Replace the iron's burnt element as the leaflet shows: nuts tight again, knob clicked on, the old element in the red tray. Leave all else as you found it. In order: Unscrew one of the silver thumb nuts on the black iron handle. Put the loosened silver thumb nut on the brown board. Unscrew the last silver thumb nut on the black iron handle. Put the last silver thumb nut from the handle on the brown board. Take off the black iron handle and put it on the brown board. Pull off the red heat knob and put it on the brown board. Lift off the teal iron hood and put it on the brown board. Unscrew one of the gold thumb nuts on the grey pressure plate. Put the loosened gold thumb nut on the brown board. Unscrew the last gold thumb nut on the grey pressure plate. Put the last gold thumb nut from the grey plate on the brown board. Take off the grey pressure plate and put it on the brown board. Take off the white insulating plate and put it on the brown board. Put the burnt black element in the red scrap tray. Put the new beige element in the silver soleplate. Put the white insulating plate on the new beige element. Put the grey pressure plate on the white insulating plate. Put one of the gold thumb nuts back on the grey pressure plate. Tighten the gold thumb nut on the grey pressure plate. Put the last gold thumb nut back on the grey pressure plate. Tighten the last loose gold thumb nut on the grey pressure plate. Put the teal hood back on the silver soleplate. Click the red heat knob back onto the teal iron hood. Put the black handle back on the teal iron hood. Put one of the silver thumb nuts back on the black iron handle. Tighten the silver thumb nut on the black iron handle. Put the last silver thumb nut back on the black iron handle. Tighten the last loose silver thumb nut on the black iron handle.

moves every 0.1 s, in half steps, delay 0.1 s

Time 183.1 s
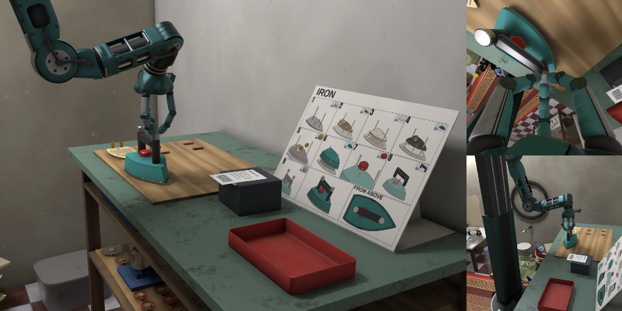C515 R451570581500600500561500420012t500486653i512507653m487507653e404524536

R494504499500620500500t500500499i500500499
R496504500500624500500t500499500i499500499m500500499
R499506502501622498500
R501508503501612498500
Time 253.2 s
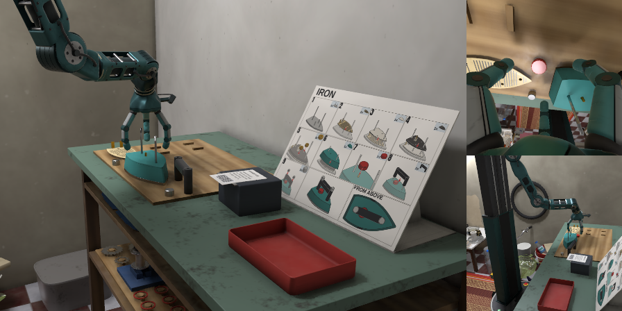C515 R439588621501600500517500401113t500434653i555532653m444533653e403520552

R526492411499478502500
R525508415499480502500
R520520430498482499500
R515526447498486499500
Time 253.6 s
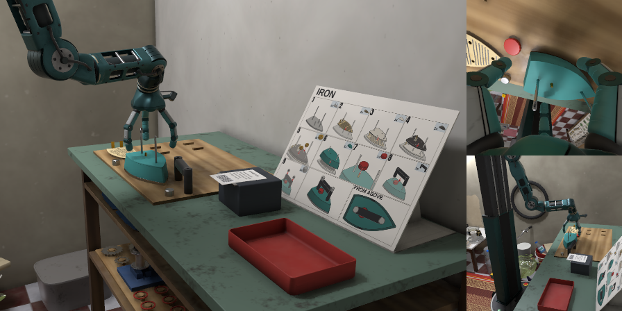C515 R443585604500600501531501405119t500432653i559534653m441534653e401523542

R509522471500492500500
hold
hold
hold
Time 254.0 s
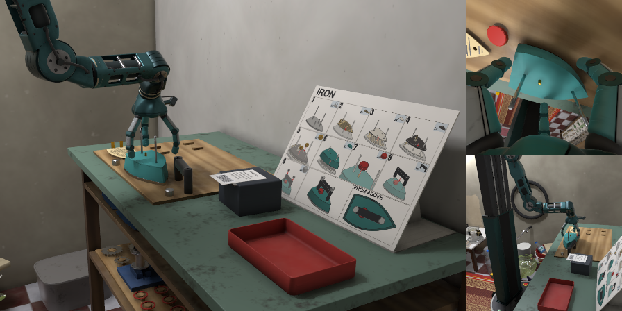C515 R445588598500600501536501407119t500432653i559534653m441534653e401524539

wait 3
Rt500490500i490494500m491505500
hold
Rt500490500
hold
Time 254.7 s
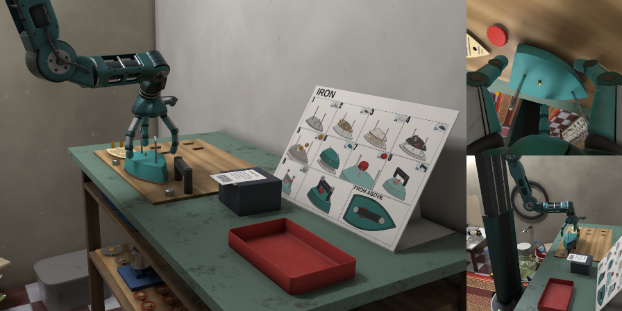C515 R445588599500600501536501407124t500424653i552530653m434538653e401524540

hold
hold
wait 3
R501524498
R501540498
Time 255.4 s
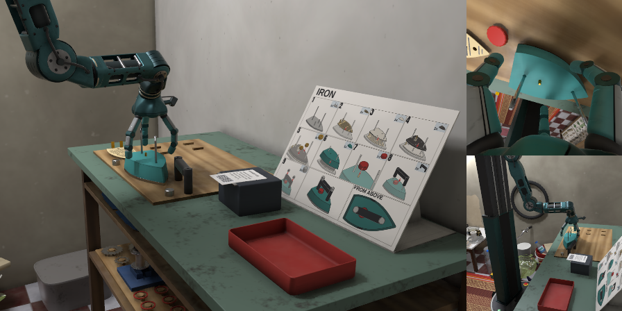C515 R445588599500600501536501407127t500420653i549528653m432539653e401524540

R501542498
R502534501
R502522501500500500500
R500512500
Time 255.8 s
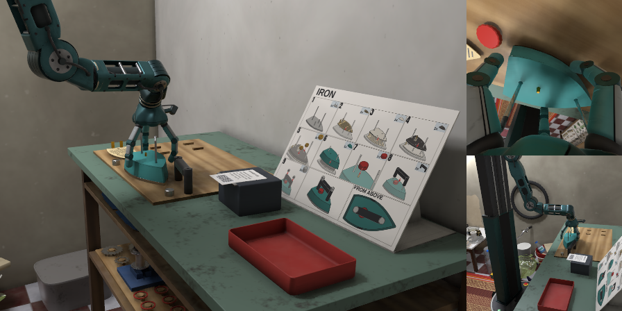C515 R445594598500600500536500407127t500420653i549528653m432539653e402523540

hold
hold
Rt500510500i496498500m504498500
hold
Ri496498500
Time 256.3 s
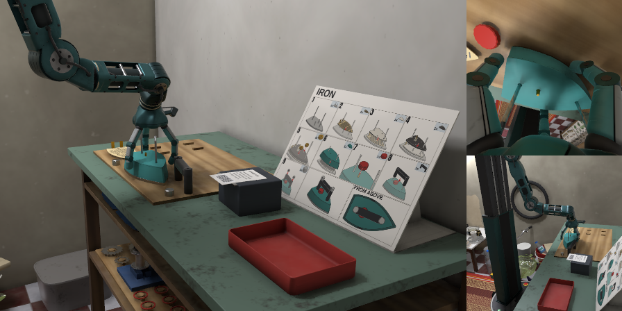C515 R445595598500600500536500407124t500422653i548528653m433539653e402523540

Rt500500499i496498500m503498500
Ri496498500m503498500
Rt500499500i496498500m503498500
Ri496497500m503498500
